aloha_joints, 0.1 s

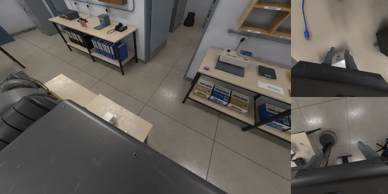R joints 0 144 15 111 -76 54 126, 356 -445 676, 0 0 -100, 0 -100 0, 110. L joints 13 77 -85 135 -31 -54 -22, 121 383 118, 0 0 -100, -69 73 0, 33. Torso joints 942. Base. Head 29 54. Camera 114 35 827, 51 28 -81, 48 -88 0
[0.220, 1.336, -1.480, 2.351, -0.544, -0.950, -0.377, 0.30, 0.001, 2.516, 0.268, 1.938, -1.319, 0.949, 2.206, 1.00, 0.942, 0.000, 0.000, 0.000, 0.499, 0.949]

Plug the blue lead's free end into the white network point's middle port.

[0.300, 1.268, -1.463, 2.347, -0.747, -0.959, -0.609, 0.30, 0.001, 2.516, 0.268, 1.938, -1.319, 0.949, 2.205, 1.00, 0.942, 0.000, 0.000, 0.000, 0.498, 0.949]
